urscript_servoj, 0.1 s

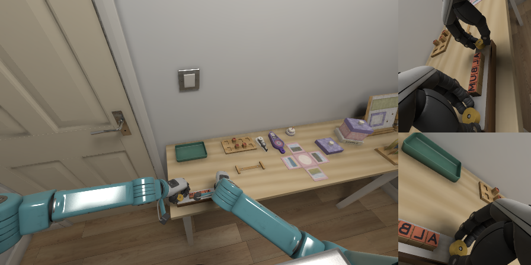R joints 7 19 -41 110 -17 -84 65, 389 -155 45, 0 0 -100, 92 -38 0, 22, tips 14 29 124, 24 65 125, 6 67 125. L joints 59 26 -101 97 31 -40 42, 389 8 45, -1 0 -100, -60 80 1, 23, tips 15 -28 124, 24 -66 125, 7 -67 125. Torso joints 428. Base. Head -11 44. Camera 113 -15 668, 70 -14 -70, -20 -98 0
servoj([0.1231, 0.3238, -0.7116, 1.9116, -0.2935, -1.4742, 1.1428]) # right
rq_move(196) # right
set_thumb([0.014, 0.029, 0.124]) # right
set_index([0.024, 0.065, 0.125]) # right
set_middle([0.006, 0.067, 0.125]) # right
servoj([1.0373, 0.4583, -1.7578, 1.6935, 0.5351, -0.6912, 0.7289]) # left
rq_move(193) # left
set_thumb([0.015, -0.028, 0.124]) # left
set_index([0.024, -0.066, 0.125]) # left
set_middle([0.007, -0.067, 0.125]) # left
set_torso([0.428])
set_base([0.000, 0.000, 0.0000])
set_head([-0.1963, 0.7762])

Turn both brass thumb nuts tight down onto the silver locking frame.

servoj([0.1622, 0.5330, -0.7607, 1.9627, -0.0147, -1.2022, 0.8658]) # right
rq_move(171) # right
set_thumb([0.014, 0.023, 0.124]) # right
set_index([0.024, 0.070, 0.125]) # right
set_middle([0.006, 0.070, 0.125]) # right
servoj([0.8512, 0.4063, -1.5904, 1.7476, 0.2242, -1.0546, 1.1305]) # left
rq_move(178) # left
set_thumb([0.015, -0.025, 0.124]) # left
set_index([0.024, -0.068, 0.125]) # left
set_middle([0.007, -0.070, 0.125]) # left
set_head([-0.1951, 0.7757])
